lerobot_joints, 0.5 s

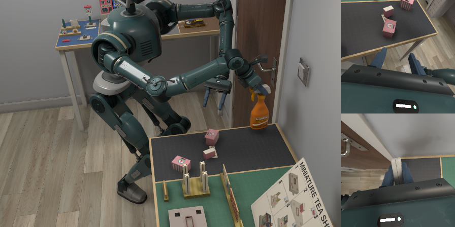R joints 79 20 -52 62 -110 76 -11, 679 -95 215, 44 43 -79, 70 -72 0, 22. L joints 100 17 -122 92 -32 18 -57, 467 -99 82, 4 -77 -63, -100 -6 1, 60. Torso joints 263. Base. Camera 1005 -1358 1060, -41 69 -59, 88 47 -6
{"right_j1.pos": 78.6, "right_j2.pos": 19.9, "right_j3.pos": -52.1, "right_j4.pos": 61.8, "right_j5.pos": -109.9, "right_j6.pos": 76.4, "right_j7.pos": -11.0, "right_grip.pos": 20, "left_j1.pos": 99.6, "left_j2.pos": 17.0, "left_j3.pos": -121.7, "left_j4.pos": 91.9, "left_j5.pos": -32.0, "left_j6.pos": 17.6, "left_j7.pos": -57.3, "left_grip.pos": 55, "t1.pos": 263.0, "forward.pos": 0.0, "left.pos": 0.0, "turn_left.pos": 0.0}

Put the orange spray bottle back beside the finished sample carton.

{"right_j1.pos": 73.6, "right_j2.pos": 36.2, "right_j3.pos": -44.9, "right_j4.pos": 87.7, "right_j5.pos": -104.5, "right_j6.pos": 85.6, "right_j7.pos": -4.0, "right_grip.pos": 16, "left_j1.pos": 99.3, "left_j2.pos": 17.0, "left_j3.pos": -121.7, "left_j4.pos": 91.9, "left_j5.pos": -32.1, "left_j6.pos": 17.4, "left_j7.pos": -57.4, "left_grip.pos": 55, "t1.pos": 265.4, "forward.pos": 0.0, "left.pos": -0.1, "turn_left.pos": 0.0}
